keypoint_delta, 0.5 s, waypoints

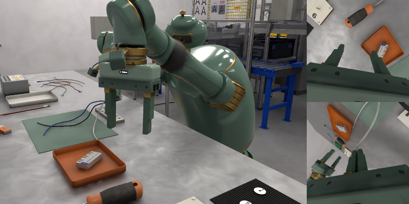R -106 211 768, 15 65 -74, 31 68 66, 3. L -49 201 516, -4 100 -8, -92 0 38, 68. Camera 322, 0 29 96, 100 0 0

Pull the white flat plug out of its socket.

R531527491525535537530518534 L549479472501501500501501500
